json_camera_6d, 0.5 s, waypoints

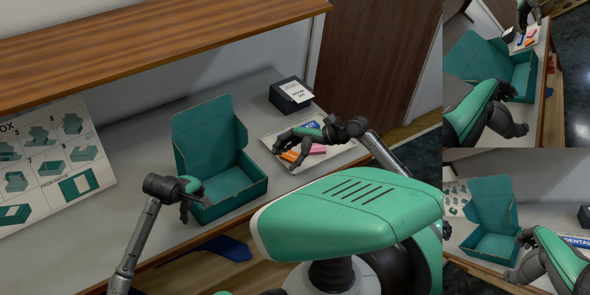R 181 31 1332, -59 78 22, -54 -58 61, 62, tips 15 9 125, 21 85 126, 4 86 125, -12 87 122, -28 88 109. L -77 161 1219, 1 71 71, -38 66 -65, 62, tips 15 -9 124, 21 -86 125, 4 -85 125, -13 -86 122, -28 -88 109. Base. Camera 1110, -1 -71 -70
{"right": {"position": [0.181, 0.031, 1.332], "rotation": [-0.601, -0.238, -0.763, -0.539, -0.585, 0.607], "gripper": 0.062, "thumb": [0.015, 0.009, 0.125], "index": [0.021, 0.085, 0.126], "middle": [0.004, 0.086, 0.125], "ring": [-0.012, 0.087, 0.122], "little": [-0.028, 0.088, 0.109]}, "left": {"position": [-0.077, 0.161, 1.219], "rotation": [0.924, 0.266, -0.274, -0.381, 0.657, -0.651], "gripper": 0.062, "thumb": [0.015, -0.009, 0.124], "index": [0.021, -0.086, 0.125], "middle": [0.004, -0.085, 0.125], "ring": [-0.013, -0.086, 0.122], "little": [-0.028, -0.088, 0.109]}, "base": [0.000, 0.000, 0.000]}

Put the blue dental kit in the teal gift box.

{"right": {"position": [0.181, 0.031, 1.332], "rotation": [-0.601, -0.238, -0.763, -0.539, -0.585, 0.606], "gripper": 0.062, "thumb": [0.015, 0.008, 0.125], "index": [0.021, 0.086, 0.126], "middle": [0.004, 0.086, 0.125], "ring": [-0.012, 0.086, 0.122], "little": [-0.028, 0.088, 0.109]}, "left": {"position": [-0.077, 0.161, 1.220], "rotation": [0.924, 0.266, -0.273, -0.381, 0.657, -0.651], "gripper": 0.062, "thumb": [0.015, -0.008, 0.124], "index": [0.021, -0.086, 0.125], "middle": [0.004, -0.085, 0.125], "ring": [-0.013, -0.086, 0.122], "little": [-0.028, -0.089, 0.109]}, "base": [0.009, -0.083, 0.000]}
